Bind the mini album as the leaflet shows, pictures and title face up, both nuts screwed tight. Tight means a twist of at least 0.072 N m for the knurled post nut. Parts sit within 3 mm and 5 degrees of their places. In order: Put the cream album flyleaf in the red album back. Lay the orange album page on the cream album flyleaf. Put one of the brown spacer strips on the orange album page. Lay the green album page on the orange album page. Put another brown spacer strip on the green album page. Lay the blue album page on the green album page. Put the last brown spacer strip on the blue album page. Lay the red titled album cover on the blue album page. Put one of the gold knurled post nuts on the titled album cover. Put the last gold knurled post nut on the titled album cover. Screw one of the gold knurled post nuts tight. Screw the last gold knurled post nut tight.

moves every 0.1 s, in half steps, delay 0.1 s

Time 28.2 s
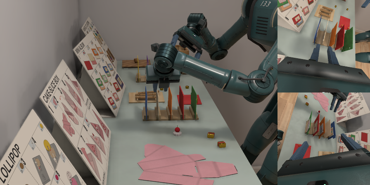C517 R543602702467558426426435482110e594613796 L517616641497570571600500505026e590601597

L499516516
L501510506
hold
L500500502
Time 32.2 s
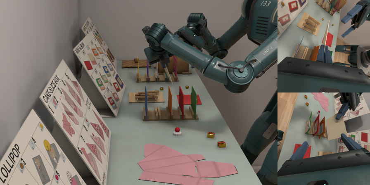C517 R544602702467558426426436482110e594613796 L526601675520563575591459510001e578598609

L528508549506490464500
L528508549505490466500
L527508547503492466500
L523504544505492468500
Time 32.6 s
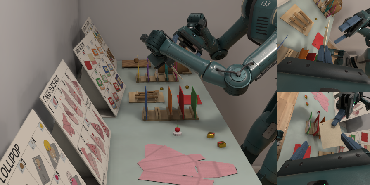C517 R544602702467558426426436482110e594613796 L532603685531553579576436514001e578602614

L517504534503494474500
L511504523501496484500
L506502511502498492500
L503500505
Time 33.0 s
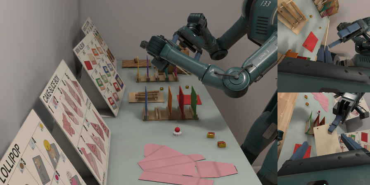C517 R544602702467558426426435482110e594613796 L535604691536546581564425515001e579604616

L500500502500500498500
L500500500
hold
hold
